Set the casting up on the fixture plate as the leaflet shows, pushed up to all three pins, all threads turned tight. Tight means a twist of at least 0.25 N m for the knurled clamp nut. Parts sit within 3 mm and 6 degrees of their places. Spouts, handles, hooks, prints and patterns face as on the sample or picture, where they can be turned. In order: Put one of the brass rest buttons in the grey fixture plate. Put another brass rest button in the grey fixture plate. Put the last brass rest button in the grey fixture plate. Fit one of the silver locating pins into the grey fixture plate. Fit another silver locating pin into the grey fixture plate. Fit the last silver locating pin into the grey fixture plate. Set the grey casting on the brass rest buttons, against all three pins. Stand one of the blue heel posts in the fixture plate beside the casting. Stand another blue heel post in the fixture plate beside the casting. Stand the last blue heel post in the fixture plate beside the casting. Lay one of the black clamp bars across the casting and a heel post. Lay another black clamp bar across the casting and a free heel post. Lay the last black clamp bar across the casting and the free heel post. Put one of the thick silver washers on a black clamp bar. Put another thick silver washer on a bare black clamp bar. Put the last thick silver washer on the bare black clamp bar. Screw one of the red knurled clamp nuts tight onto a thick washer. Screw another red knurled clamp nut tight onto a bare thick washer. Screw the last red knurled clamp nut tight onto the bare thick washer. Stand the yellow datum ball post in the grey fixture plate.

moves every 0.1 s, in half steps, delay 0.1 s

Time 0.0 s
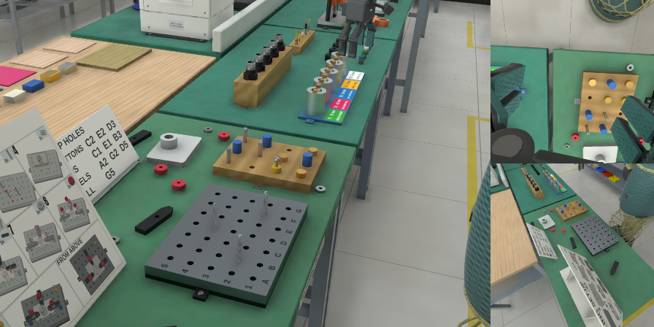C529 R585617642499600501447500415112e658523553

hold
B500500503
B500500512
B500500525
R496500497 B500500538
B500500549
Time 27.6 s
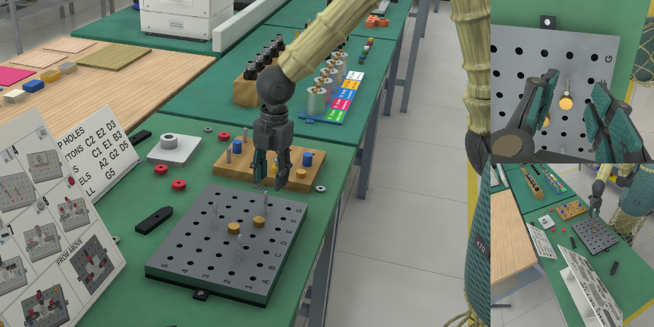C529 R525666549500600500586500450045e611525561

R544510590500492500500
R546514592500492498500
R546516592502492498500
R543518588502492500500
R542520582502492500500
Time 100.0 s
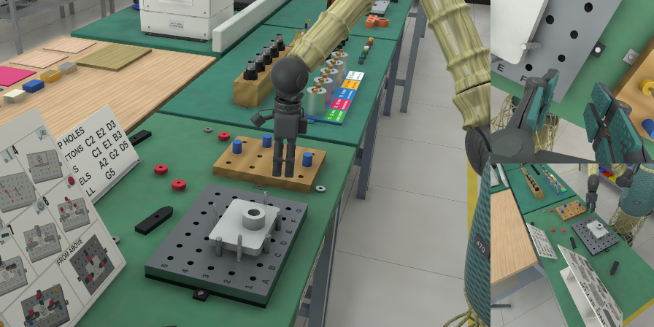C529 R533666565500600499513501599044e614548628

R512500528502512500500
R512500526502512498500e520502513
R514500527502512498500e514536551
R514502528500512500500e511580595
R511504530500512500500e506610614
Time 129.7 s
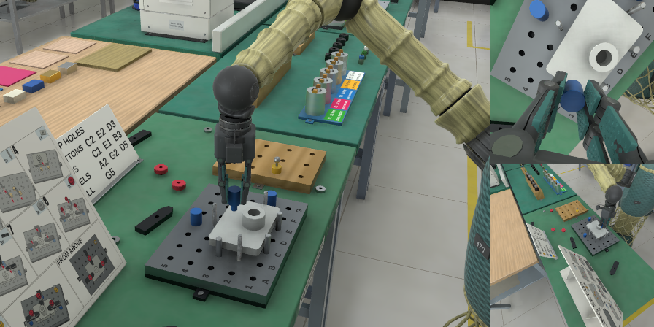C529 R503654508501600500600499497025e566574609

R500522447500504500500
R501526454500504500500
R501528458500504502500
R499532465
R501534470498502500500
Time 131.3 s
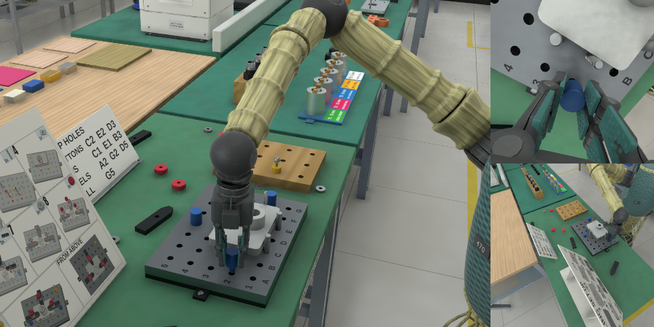C529 R503678489501600500600499491025e553580590

R500502502
R500504502
R500508500
R500510498
R502510498
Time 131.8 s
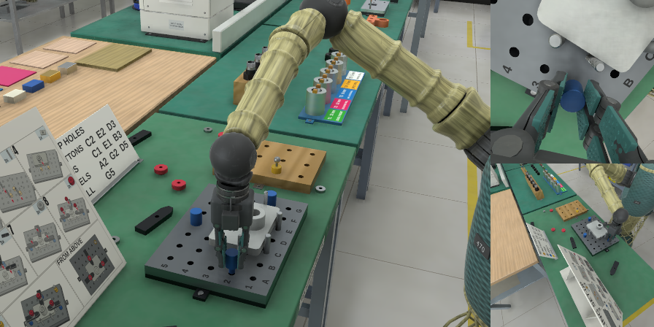C529 R502680489501600500600499491025e553580590

R502510500
R502510500
R500510500
R500510500
R500510500
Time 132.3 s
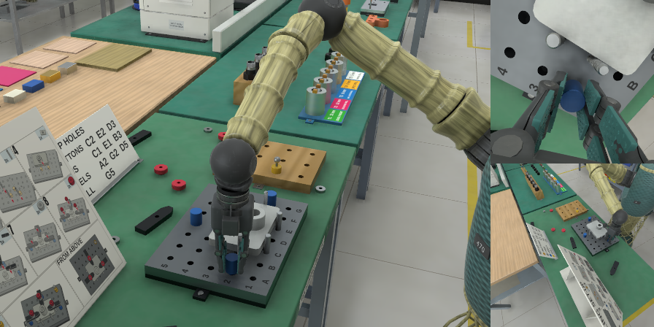C529 R502683489501600500600499491025e552581589

R502508500
R502506498e496508501
hold
hold
hold
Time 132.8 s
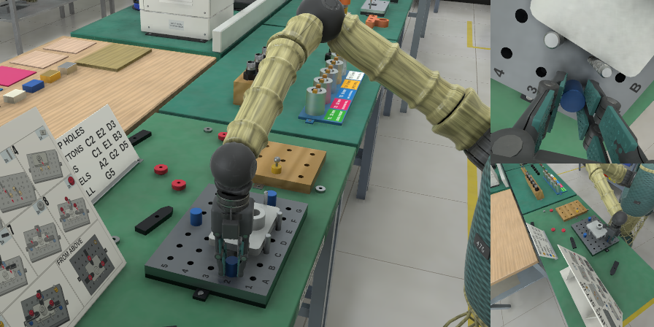C529 R502684489500600500600500491025e551582589

hold
R502502500
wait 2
R502502498500500500511
R502500498
hold
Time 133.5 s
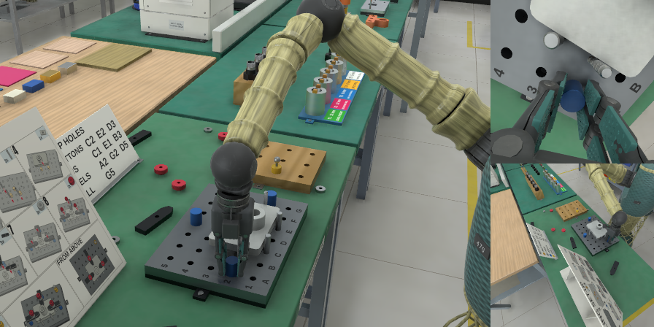C529 R503684489500600500600500491028e551582590

R500496500
R500492500
R500486500
R500474500
R500460500
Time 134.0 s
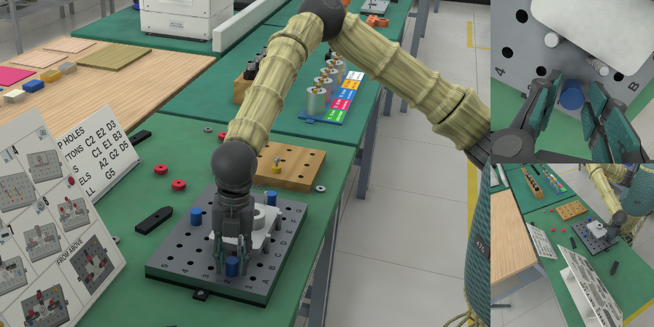C529 R503683489500600500600500491037e552582590

R500440500e515478506
R500426500e517476507
R500426498e519476505
R500434498e518478503
R500452500e512484502
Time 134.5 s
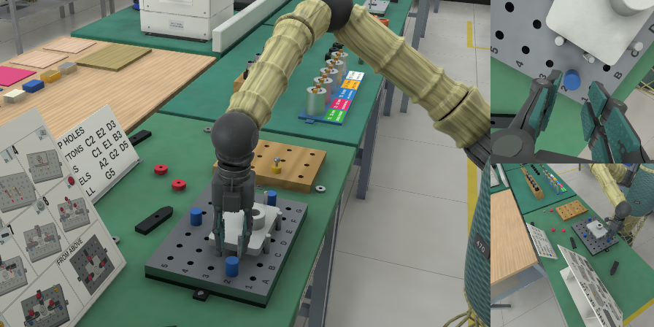C529 R503667489500600500600500491037e556576591

R498466500e508488501
R500484500e502496500
hold
hold
hold
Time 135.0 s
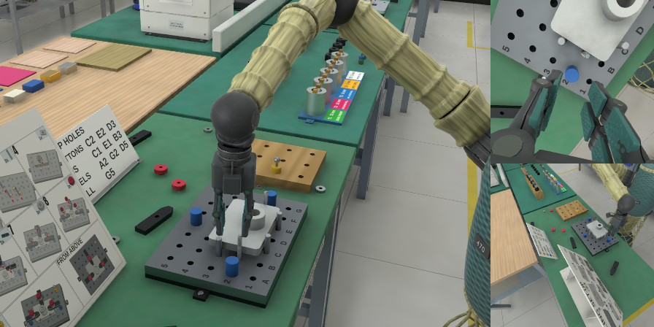C529 R503659489500600500600500491037e558573592

B500500499
B500500492
B500500479
R502500502 B500500464
R501498504 B500500450
R501498504500502500500 B500500440
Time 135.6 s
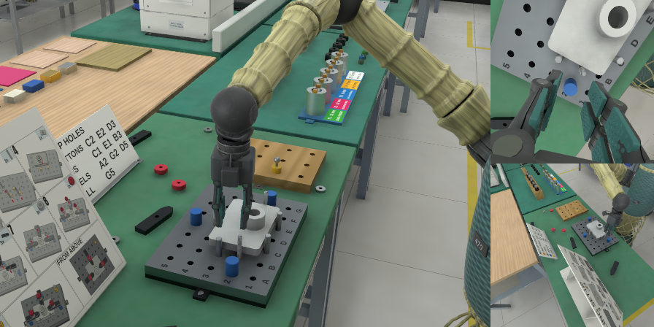C529 R502659500500600500599500485037e564573599

B500500433
R502500500 B500500428
B500500429
B500500432
B500500439
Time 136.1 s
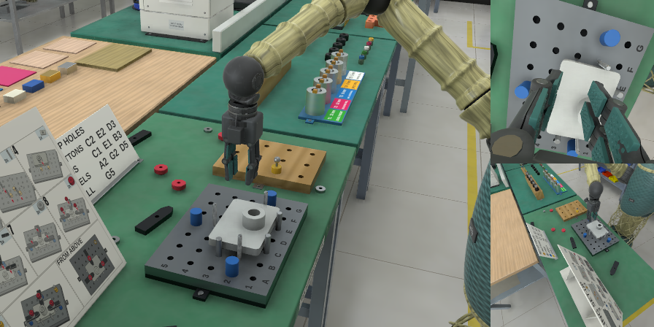C529 R508659546500600500592500460037e592573626

B500500449
R498500498 B500500461
R498500498 B500500476
R497500495 B501500490
R497500493 B510500499
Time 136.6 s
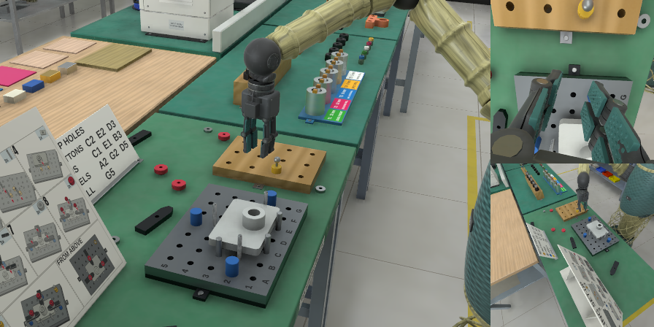C529 R518659575500600500584500445037e614573640

B525500501
B538500501
B544500501
B542500500
R503496496500498500500 B532500500
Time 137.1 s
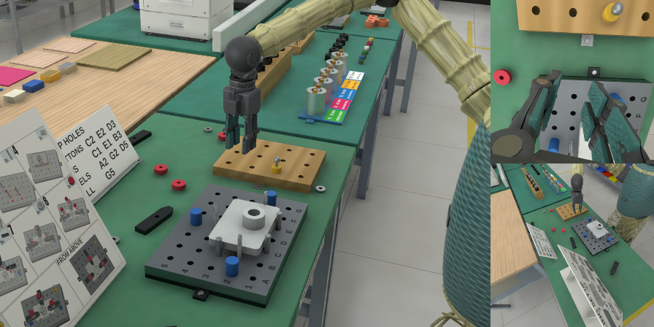C529 R503660580500600500584500445037e601573645

B517500501
B504500506
B500500518
B500500533
R495504495 B500500547
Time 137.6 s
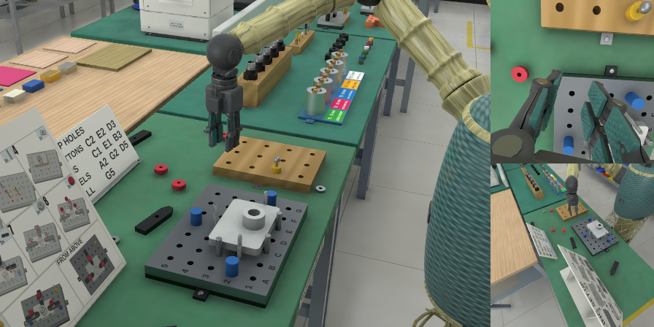C529 R495659579500600500585500448037e590573646

B500500557
R501496496 B499500565
R501496496 B499500570
R501500496 B500500573
B500500572
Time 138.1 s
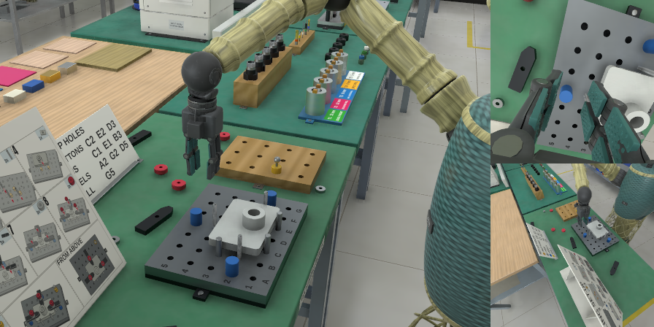C529 R483659540500600500595500468037e562573627

B500500567
R502498500 B500500559
B500500548
R500500502 B500500535
R501500504 B500500521
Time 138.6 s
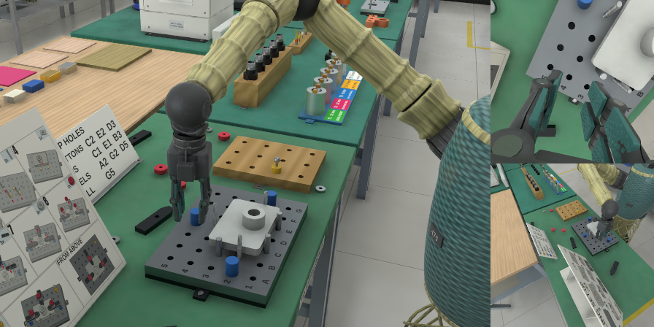C529 R481659497500600500600500491037e537573600

hold
R501498504
hold
hold
hold
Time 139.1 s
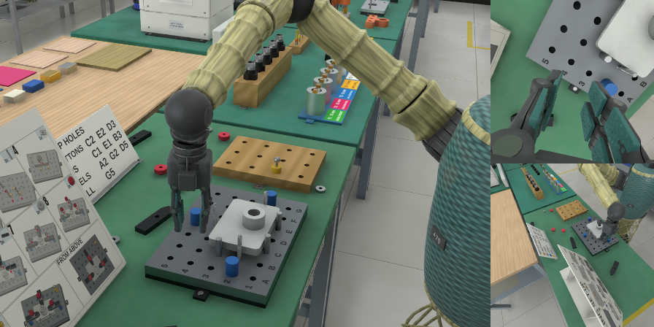C529 R482659492500600500600500494037e534573596

R494504511500500500513
R484510526500504500500
R470520546500510500500
R460528560500516500500e500518536
R452534573500522500500e501524545
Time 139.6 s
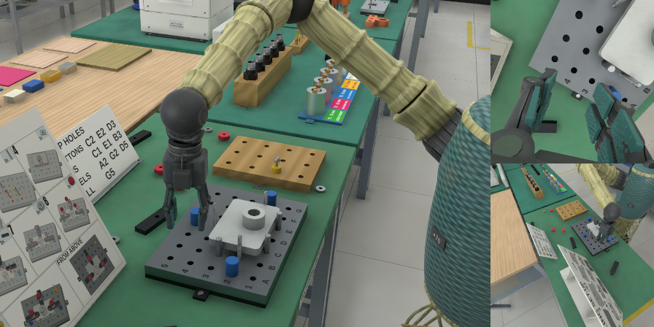C529 R478661497500600500600500491050e534574599

R446538583500526500500e503524545
R446540585500528500500e503524543
R446540585502528502500e502524541
R449540579502526502500e501524535
R452542575502526500500e500524528
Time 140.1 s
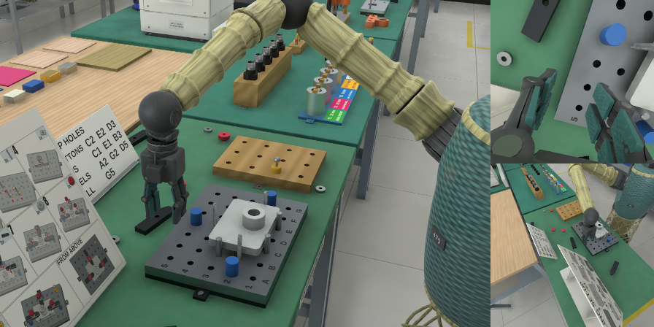C529 R464672519500600500595499467050e535581611

R457540568500524500500e498524524
R463538557500520502500e499522522
R470536548502514502500e496520515
R476534537502510500500
R484530524500506500500
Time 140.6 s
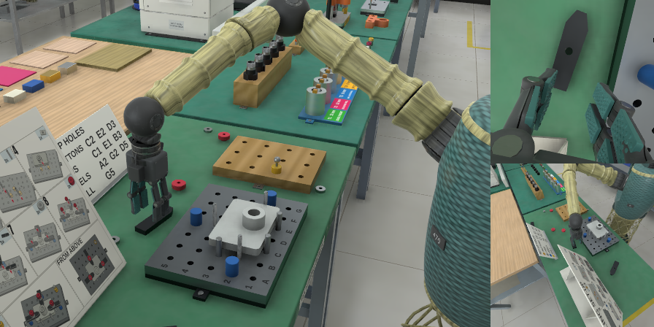C529 R453683537500600500586500449050e534588617

R492526513
R497514506
hold
hold
hold
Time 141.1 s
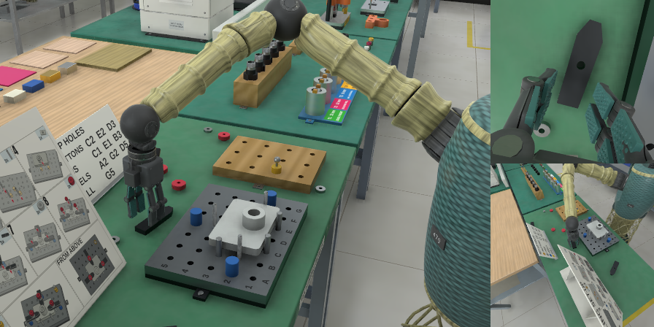C529 R450688541500600500585500447050e533590618

hold
R500498498
R499498496
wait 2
R502498500
hold
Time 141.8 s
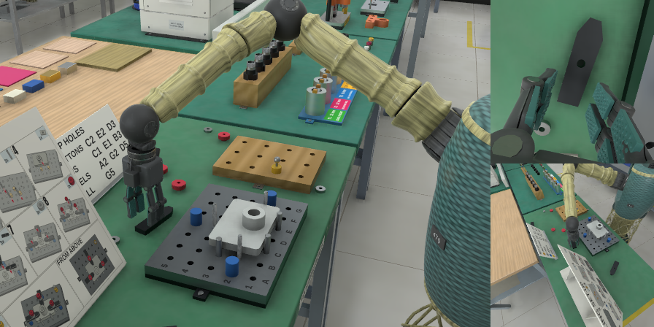C529 R450688540500600500585500447050e533590618

R502502500
R502510500
R502520500
R502526500
R502526500
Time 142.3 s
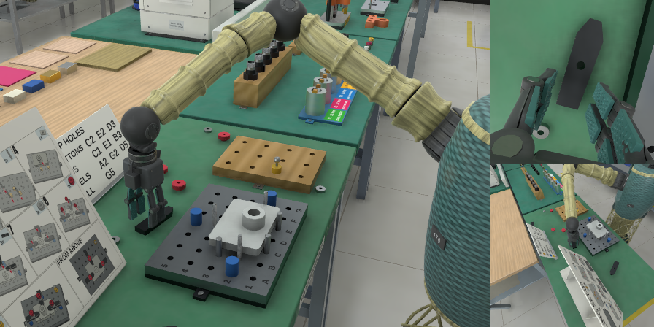C529 R450690541500600500585500447049e532591618

R502522500e496512501
R502512500e497510504
R500504500e498506502
hold
hold
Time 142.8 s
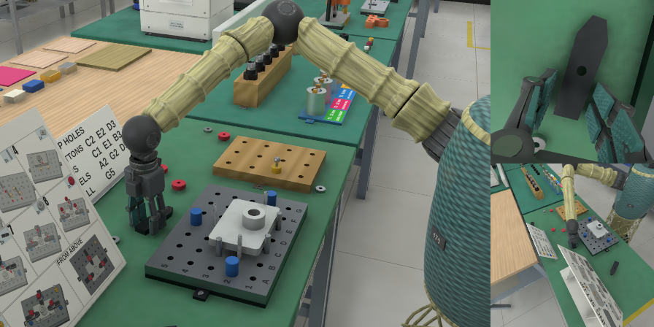C529 R450695541500600500585500447050e531593618

R502500498500500500476
hold
hold
hold
hold
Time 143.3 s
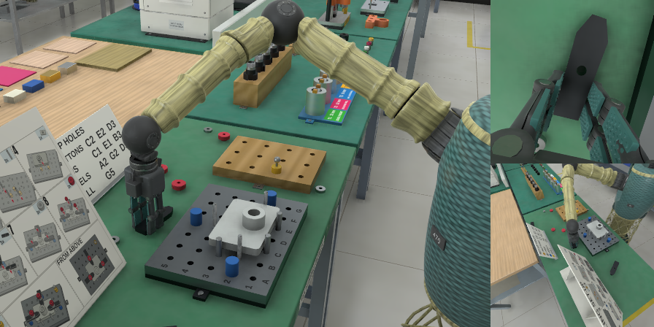C529 R451695541500600500585500447033e531593618

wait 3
R500498500
R500496500
R500486500
R500470498
R500454498
R503444496502500500500
R507446495e512480502
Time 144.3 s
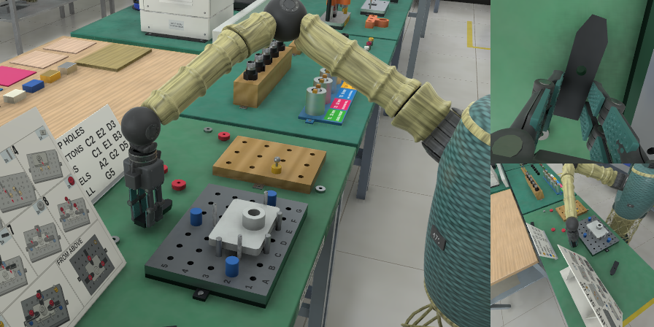C529 R450688541500600499585500447033e533591618

R509452491
R514458486
R521462481500498500500
R526462474500496500500
R533462469500494500500
